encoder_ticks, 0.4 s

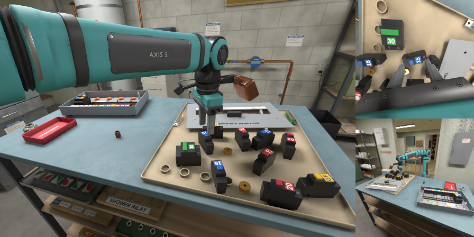R joints 6 -6 104 0 82 30, 593 -53 980, 0 0 -100, 58 81 0, 53. Base. Camera 191 -280 1268, 66 57 -49, 63 -78 -6
2112,1980,3230,2047,2980,2388,53,0,0,2048

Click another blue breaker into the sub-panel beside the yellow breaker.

2112,1983,3268,2047,2940,2388,53,0,0,2048
